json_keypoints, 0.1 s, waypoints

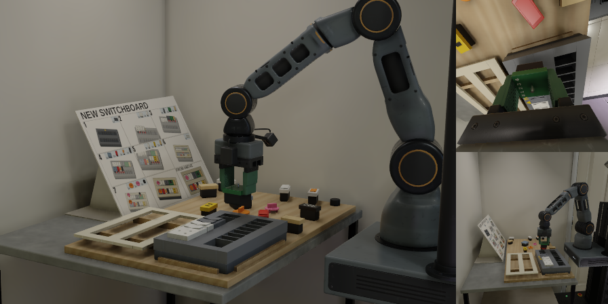R 422 113 127, 0 -1 -100, -100 10 0, 48. Base. Camera -374 1537 504, 49 -85 -18, -86 -50 1
{"arm": {"points": [422.1, 113.2, 247.4, 455.6, 109.3, 127.3, 388.2, 115.8, 127.4]}, "base": [0.0, 0.0, 0.000]}

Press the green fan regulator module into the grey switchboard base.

{"arm": {"points": [430.2, 146.6, 242.7, 459.9, 146.7, 122.9, 401.5, 148.0, 122.6]}, "base": [0.1, 0.0, 0.000]}
